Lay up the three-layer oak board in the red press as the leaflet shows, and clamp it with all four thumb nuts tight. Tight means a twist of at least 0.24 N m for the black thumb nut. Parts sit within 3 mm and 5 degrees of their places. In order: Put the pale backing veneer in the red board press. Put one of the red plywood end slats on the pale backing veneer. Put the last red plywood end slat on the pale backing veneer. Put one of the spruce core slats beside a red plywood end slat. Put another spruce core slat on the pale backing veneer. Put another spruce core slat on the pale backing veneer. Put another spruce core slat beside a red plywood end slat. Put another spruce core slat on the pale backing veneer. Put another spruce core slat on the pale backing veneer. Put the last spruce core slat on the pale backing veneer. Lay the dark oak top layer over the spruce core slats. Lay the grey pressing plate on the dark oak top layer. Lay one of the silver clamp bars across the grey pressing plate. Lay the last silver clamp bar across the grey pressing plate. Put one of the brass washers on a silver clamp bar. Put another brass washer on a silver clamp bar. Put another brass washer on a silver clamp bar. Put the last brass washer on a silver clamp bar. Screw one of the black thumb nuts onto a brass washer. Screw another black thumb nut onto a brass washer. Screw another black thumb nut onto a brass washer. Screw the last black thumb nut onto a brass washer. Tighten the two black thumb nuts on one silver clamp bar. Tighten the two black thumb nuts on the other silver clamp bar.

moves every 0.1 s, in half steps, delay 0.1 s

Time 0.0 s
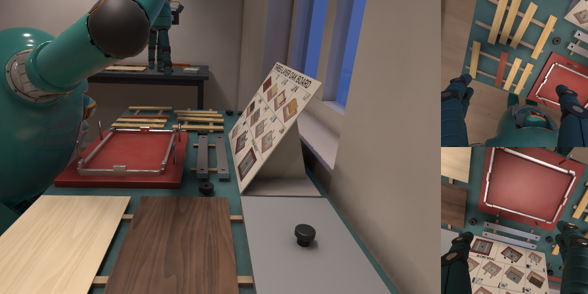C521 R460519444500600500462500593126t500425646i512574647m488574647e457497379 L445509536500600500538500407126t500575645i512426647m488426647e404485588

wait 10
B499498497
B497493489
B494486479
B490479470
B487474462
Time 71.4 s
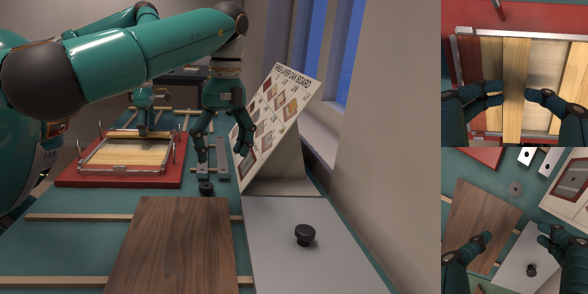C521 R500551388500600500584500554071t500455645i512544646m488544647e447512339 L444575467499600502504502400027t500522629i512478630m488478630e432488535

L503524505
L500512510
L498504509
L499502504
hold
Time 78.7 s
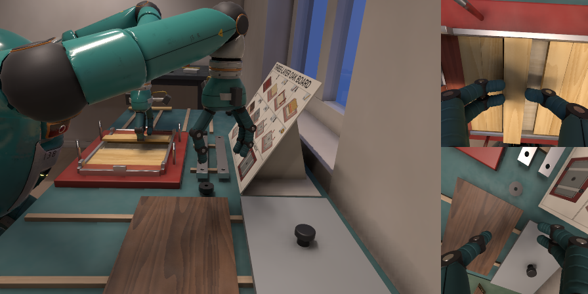C521 R500551388500600500584500554071t500455645i512544646m488544647e447513339 L444573459501600503505503400027t500523630i512479631m488479631e435488527

L500500500498500500500
L500506500
L500520500502500502500
L501524504504502501500
L500516508
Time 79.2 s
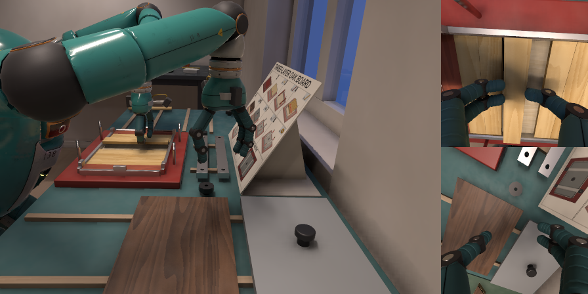C521 R500551388500600500584500554071t500455645i512544646m488544647e447512339 L444576459500600504504504400027t500523630i512479631m488479631e436490526

L500508510
hold
hold
hold
Lt500497498i500502499m500502499
L500498502t500500499i500501500m500501500
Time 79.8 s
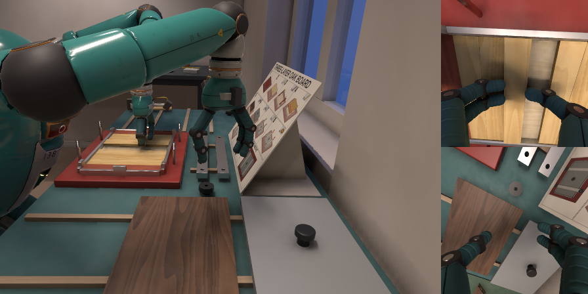C521 R500551388500600500584500554071t500455645i512544646m488544647e447512339 L444577460500600504504504400027t500523630i512480631m488480631e436490527

Lt500502500i500498500m500498500
L498492502t500503500i500497500m500497500
L497470507t500503500i500496500m500496500
L496452519500498500500t500502500i500497500m500497500
L493466561t500500499e460480562
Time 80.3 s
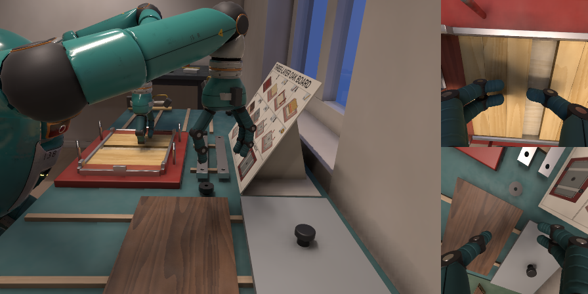C521 R500551388500600500584500554071t500455645i512544646m488544647e447512339 L444573462500600504504504400033t500526630i512477631m488477631e434487530

L486490605500498500500t500499500e441496598
L482502627500496500500t500499500e427510616
L482506628e416518612
L482508628500498500500e402524605
L482506628500496500500e389526595
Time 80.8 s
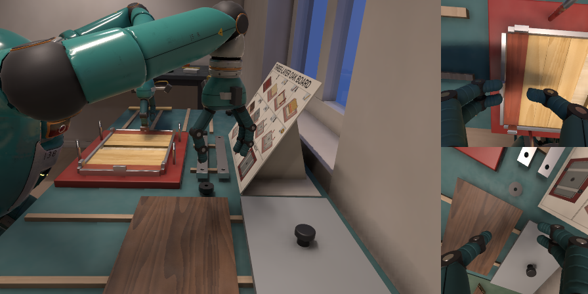C521 R500551388500600500584500554071t500455645i512544646m488544647e447512339 L440571492501600503507503400033t500526630i512476631m488476631e412490560

L482506628
L482506627502498500500
L484506626502496500500
L484506628
L482506628500496502500
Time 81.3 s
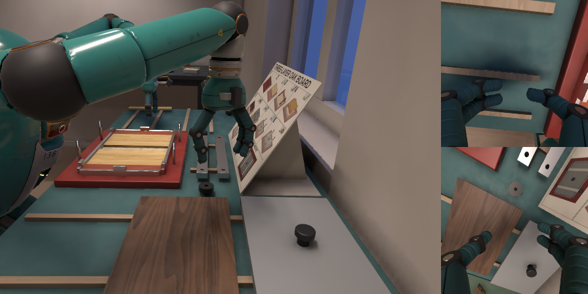C521 R500551388500600500584500554071t500455645i512544646m488544647e447512339 L435572527501600502510502400033t500526630i512476631m488476631e379500577

L482506627500496500500
L482506627
L482506627502498500500e429522501
L484506626502496500500e445524500
L485506622500496500500
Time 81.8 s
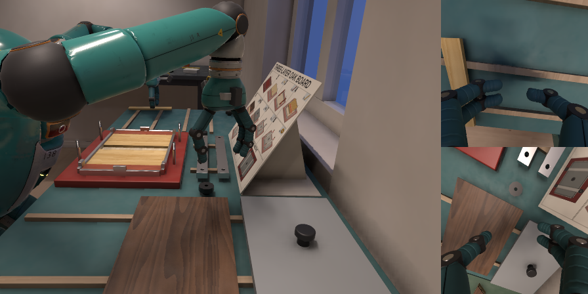C521 R500551388500600500584500554071t500455645i512544646m488544647e447512339 L429574566501600502513502401033t500526630i512476631m488476631e356507579

L486504599
L489504572
L495500536
L500500510
hold
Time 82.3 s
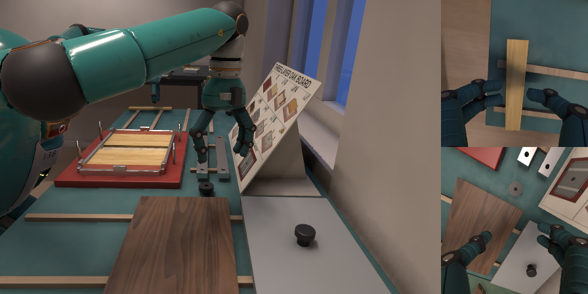C521 R500551388500600500584500554071t500455645i512544646m488544647e447512339 L427575582501600501514501401033t500526630i512476631m488476631e352508579

hold
hold
hold
L500514498500498500500
L501530496
L501534496
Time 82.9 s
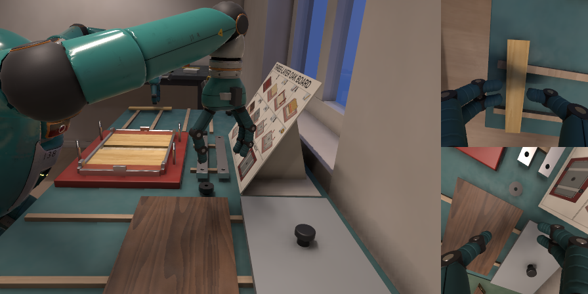C521 R500551388500600500584500554071t500455645i512544646m488544647e447512339 L427578582501600502515502401033t500526630i512476631m488476631e353508579

L500528498
L500516500
hold
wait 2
Lt500495500i500506500m500505500
hold
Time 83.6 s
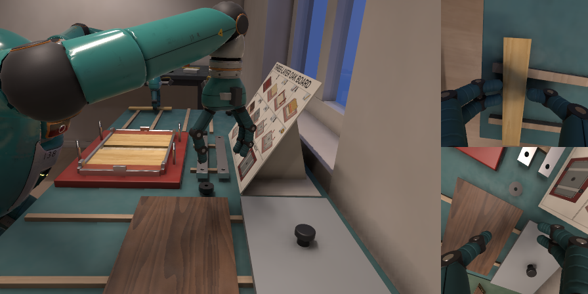C521 R500551388500600500584500554071t500455645i512544646m488544647e447512339 L427582581501600502515502401033t500525630i512476631m488476631e354507579

Lm500505500
Lt500500499i500501499m500501499
Lt500498498i500502498m500502498
hold
L500496500t500497498i500503499m500503499
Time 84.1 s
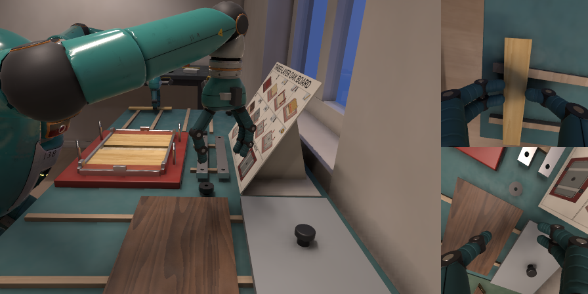C521 R500551388500600500584500554071t500455645i512544646m488544647e447512339 L427582581501600502515502401027t500523629i512479630m488479630e354507579

L500488500t500496498
L499474496i500504499e492506500
L499460488t500495498i500505498m500504499e492508500
L505458464e500502500
L511468428500502502500e511494502
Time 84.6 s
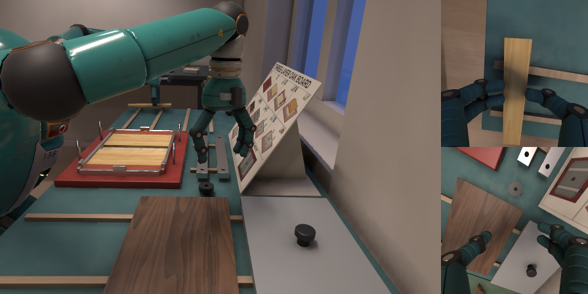C521 R500551388500600500584500554071t500455645i512544646m488544647e447512339 L427574578501600502515502401027t500523629i512479631m488479631e352508579

L515476399500504502500e528494504
L516476384
L515476380500502500500
L515482378
L516486376498504500500
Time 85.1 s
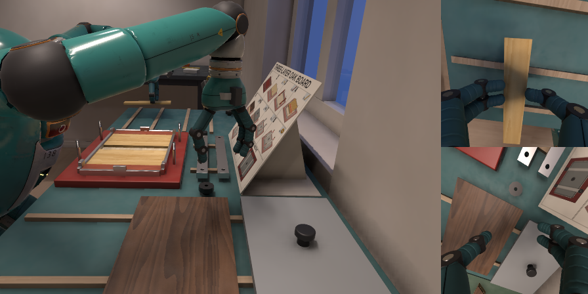C521 R500551388500600500584500554071t500455645i512544646m488544647e447512339 L432568547501600503512503401027t500523629i512479631m488479631e365504579

L516490376
L516494376498502500500
L518498375498502498500
L516500376498504500500e613462453
L516500376e615456437
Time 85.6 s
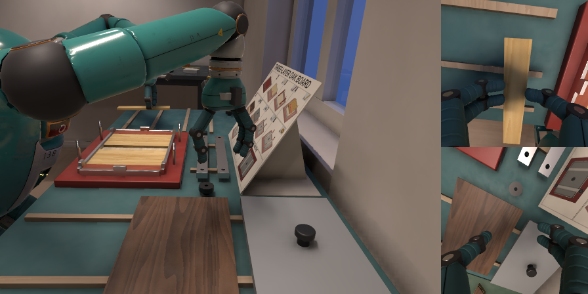C521 R500551388500600500584500554071t500455645i512544646m488544647e447512339 L436567512501600502509502400027t500523629i512479631m488479631e394494571

L516502376498502498500e612464423
L516506376498502498500e608474413
L516510376498504500500e602478403
L518514375e594486392
L517516378e583496388
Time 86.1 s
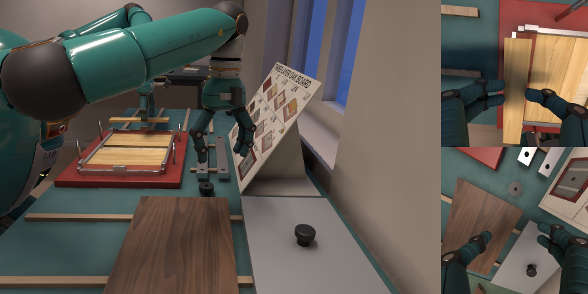C521 R500551388500600500584500554071t500455645i512544646m488544647e447513339 L440568481501600502507502400027t500523629i512479631m488479631e424487545

L515516378498504498500e570502387
L514516393e552504399
L511514418
L508508449
L502504479
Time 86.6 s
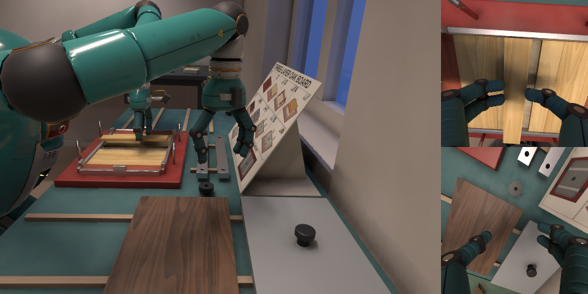C521 R500551388500600500584500554071t500455645i512544646m488544647e447513339 L444572453501600502505502400027t500523629i512479631m488479631e437488521

hold
hold
hold
L502510502500502502500
L504520501501502504500
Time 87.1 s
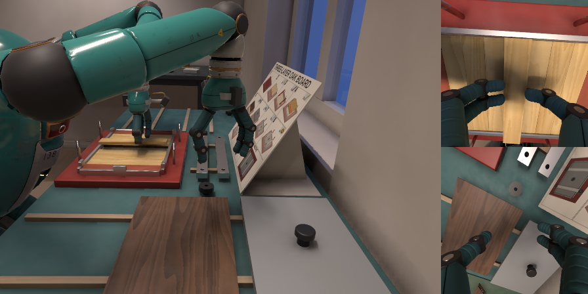C521 R500551388500600500584500554071t500455645i512544646m488544647e447513339 L444573452501600501505501400027t500523629i512479631m488479631e438489521

L502522500
L500518500
L500510500
L500504500
hold
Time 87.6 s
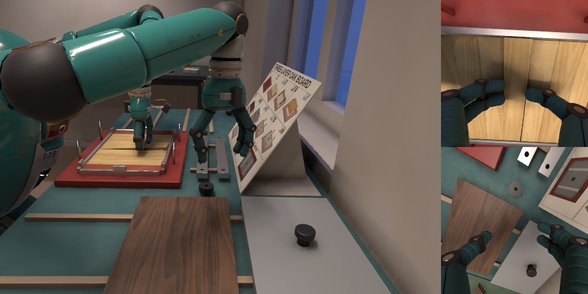C521 R500551388500600500584500554071t500455645i512544646m488544647e447513339 L445577452500600502504502400027t500523629i512479630m488479631e439491520

hold
Lt500497499i500502499m500502499
Lt500500499i500501500m500501500
Lt500502500i500498500m500498500
Lt500503500i500497500m500497500
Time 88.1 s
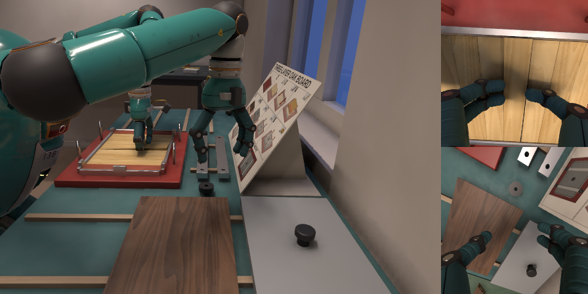C521 R500551388500600500584500554071t500455645i512544646m488544647e447513339 L445578452500600502504502400027t500524629i512479631m488479631e439491520

Li500496500m500496500
hold
hold
hold
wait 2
R494506473500506500500 L503470495500496500500t500507501i500492500m500492500
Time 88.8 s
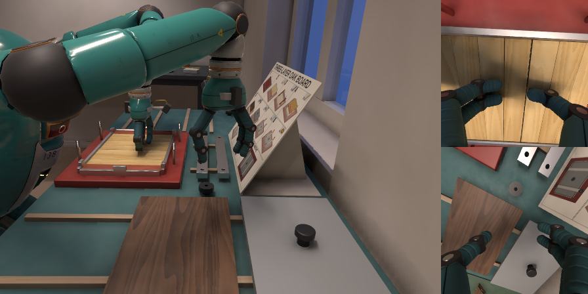C521 R500551388500600500585500553071t500455645i512544646m488544647e447513339 L445577452500600502504502400034t500526630i512475631m488475631e439491520

R488512443500514500500 L511442485500488500500t500511506i500484511m500484511
R482520414500520500500 L534446450500462500500t500515514i500482516m500482516e498472453
R477524394500526500500 L557468414500434500500t500512514e510484412
R478526386500528500500 L570484395500420498500e514500391
R478526386500528500500 L571492393500416498500m500500501e509510388
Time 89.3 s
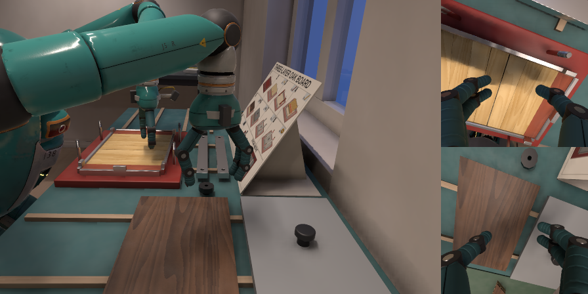C521 R495557361500600500594500533071t500455645i512544646m488544647e434513324 L458567432499600502554502416071t500544646i512456646m488456647e439487504

R476524387500528500500 L572496395498416498500e504520385
R476524389500526500500 L572500397498418498500t500500499e498532384
R479522400500524500500 L563504411498428498500t500501500e494538393
R482520414500522500500 L555508423500438498500t500501500
R483518422500520500500 L551510432500446498500
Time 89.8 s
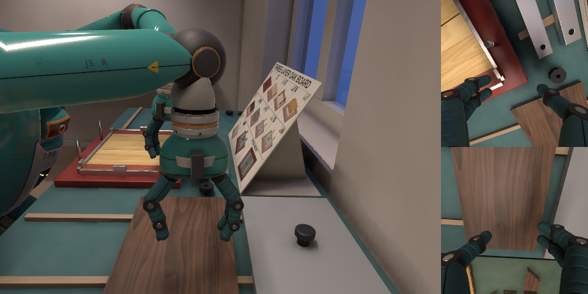C521 R489563337500600500599500512071t500455645i512544646m488544647e418510314 L474567409499600501594501465072t500545646i512456647m488456646e438496473

R482518416500520500500 L541514442498456498500
R481518410500520500500 L533518454498464498500
R483516420498520500500 L523514473499476496500
R486514435498516500500
R492508461500510500500 L504500499
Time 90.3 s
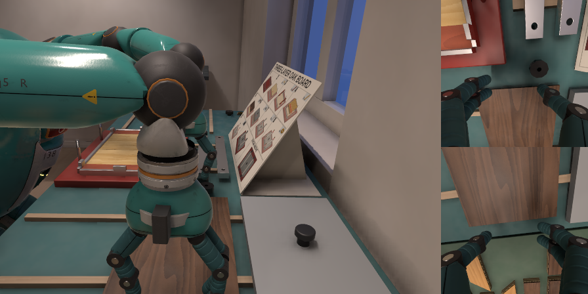C521 R485568314500600500600500492071t500455645i512544646m488544647e410508311 L481570399500600500600500492072t500545646i512456647m488456646e433508456

R497504486
hold
hold
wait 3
R500500502
hold
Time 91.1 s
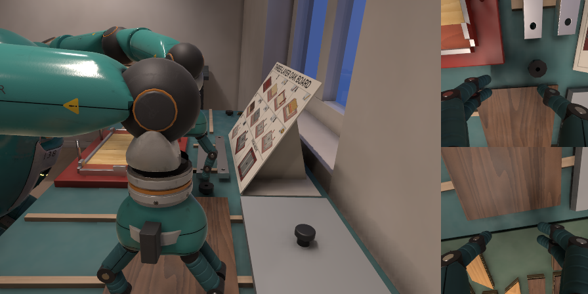C521 R485568313500600500600500492071t500455645i512544646m488544647e410508311 L481570399500600500600500492072t500545646i512456647m488456646e433508456

hold
R499520504 L500520498
R498540509 L499540494500500502500
R498546509 L499548494
R499540506 L501542496
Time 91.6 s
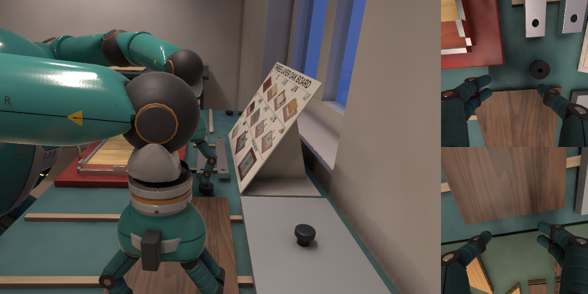C521 R485575315500600500600500492071t500455645i512544646m488544647e410509311 L481577398499600500600501492072t500545646i512456647m488456646e432513454

R498528509 L501530494
R498516511500500498500 L500516490
R499506513 L499508486
R499502515 L499502486
hold
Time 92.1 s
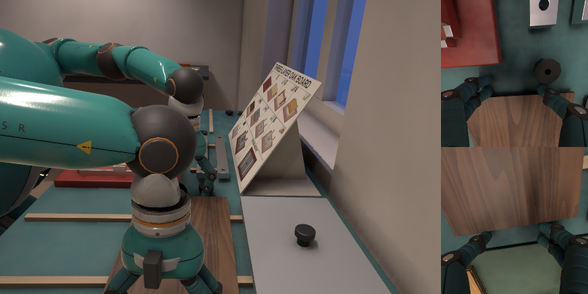C521 R484579317500600499600499491071t500456645i512544646m488544647e410509310 L482581396500600501600500492072t500544646i512456647m488456646e428521447

Rt500499500 L496502489498500500500t500501500
Ri500500501
Lt500502500
R503500514t500498500 L494500491
R503492514i500499500 L496492491
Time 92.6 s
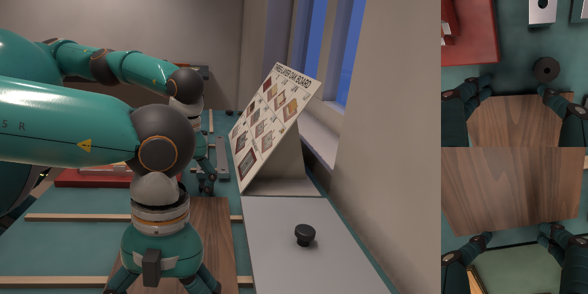C521 R484579316501600499600499491071t500456645i512545647m488544647e410509310 L482581396500600501600500492072t500544646i512456647m488455646e427521447

R501482514 L496480491t500502500m500501501
R497464517 L492462493e511462512
R493452524 L487450499
R486456532t500498500 L480458510t500502500m500502500
R478470540t500497500 L471472516
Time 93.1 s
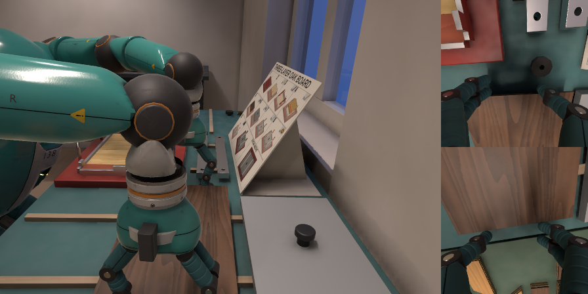C521 R482570319501600498600499492071t500456645i512545647m488544647e408506310 L480573398500600501600500492072t500545646i512456647m488456647e432509455

R476478542i500498500 L469476519
R476478542 L469476519t500502500
R468474550 L463472526
R451464568 L446462544
R440460584i500499499 L435458559
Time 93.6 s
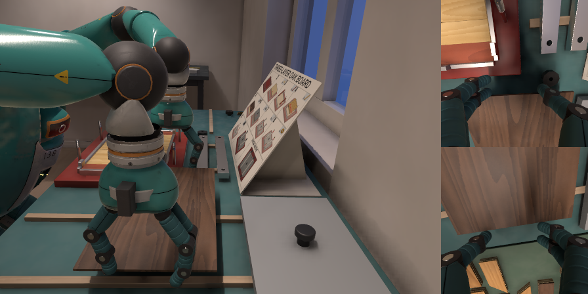C521 R473564329501600498600499492072t500455646i512544647m488544647e400501309 L470566409500600501600500492072t500545646i512456647m488456647e436491473

R440462593 L433460568m500501499
R443470596506500501500e481494498 L437466571498500500500
R446476600 L442474574t500502499
R448482603 L445482577
R452490608 L448488581e485476591
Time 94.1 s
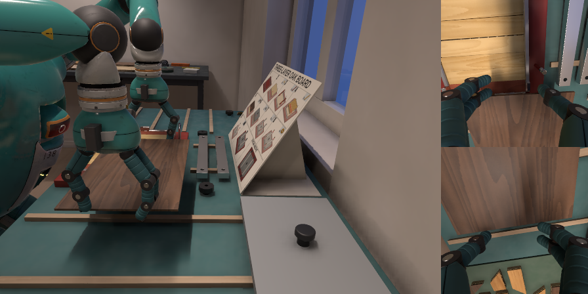C521 R457556352501600498600499492072t500454645i512544646m488544647e396498309 L454559432500600501600500492072t500546645i512456647m488457646e433475498

R454496610 L450492582e486488595
R454498612t500499500 L452494582t500501500e482494596
R456498612506502501500 L456496581e477496593
R459502613i500500501 L458500583t500501501m500500501e475508595
R465506614 L463506584e474522600
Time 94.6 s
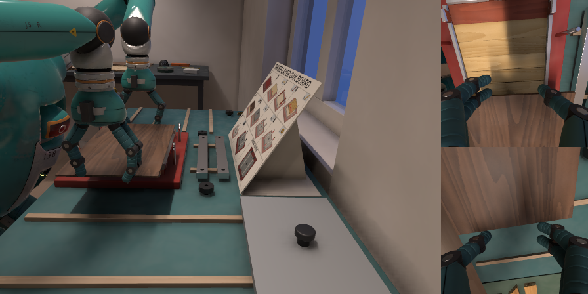C521 R444557380501600497600499492072t500455646i512544647m488544647e411503312 L441559461499600501600501492072t500545645i512456647m488456647e427474525

R472512616 L471514584t500501501
R480520617 L480520586
R486528616 L485526585t500501500
R492530608 L492528577
R497528593 L497528562
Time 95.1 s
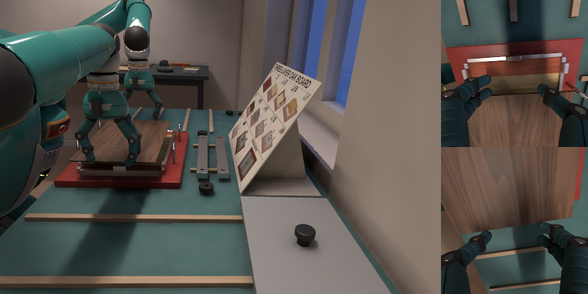C521 R440563404500600496600499492072t500455646i512544647m488544647e441514332 L437565485499600501600501493072t500545646i512456647m488456647e416482551

R500520569i500500499 L498520539
R501508541 L500508510
Le499492496
Ri500499500e500492502 Lm500501499
hold
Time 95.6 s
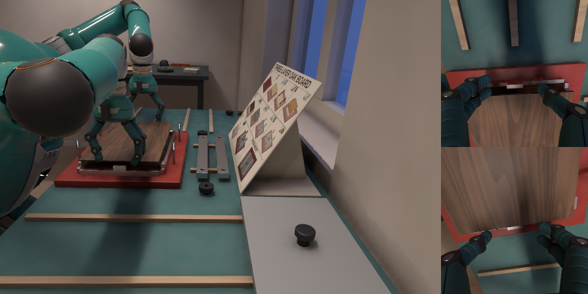C521 R439566411500600497600500492071t500455646i512545646m488544647e447517339 L437568491499600502600501492072t500545646i512456647m488456647e412485556

hold
R503496516
Lt500502499
R503500514t500497500 L500504482
R504510511506500499500 L502514479
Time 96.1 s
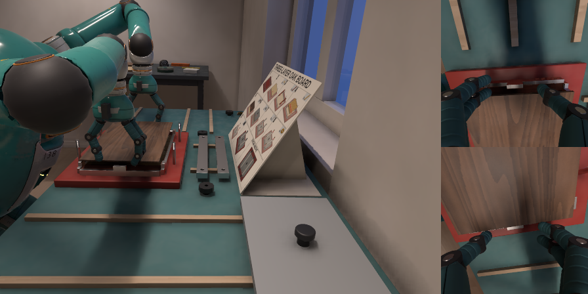C521 R440567411500600497600500492071t500455646i512544647m488544647e447516339 L437569491499600502600501493072t500545645i512456647m488456646e412485556

R506514511 L502520479496500499500
R505512513i500498500 L500518482
R503512514 L501510484m500502500
R503514514 L500502482
R503512512 L500498482t500503501
